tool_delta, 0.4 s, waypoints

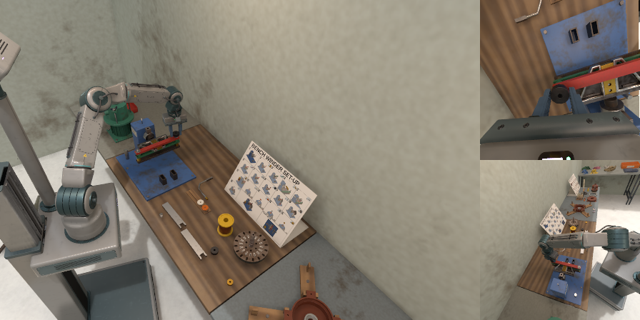R -241 1009 1252, 0 100 0, -90 0 -43, 34. Base. Camera 2033, 6 68 73, 100 -9 0

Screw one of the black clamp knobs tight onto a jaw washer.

R502499500500500599495 B500500500
